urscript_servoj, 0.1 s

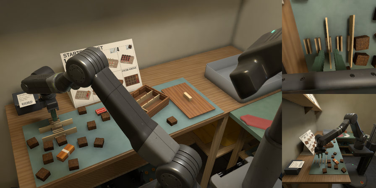R joints -31 58 54 0 68 -59, 656 279 927, 0 0 -100, -100 0 0, 22. Torso joints 485. Base. Camera -312 363 1741, 69 -40 -60, -48 -88 2
servoj([-0.5362, 1.0165, 0.9425, 0.0000, 1.1829, -1.0327])
rq_move(204)
set_torso([0.485])
set_base([0.000, 0.000, 0.0000])

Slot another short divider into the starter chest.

servoj([-0.5357, 1.0405, 0.9541, 0.0000, 1.1478, -1.0332])
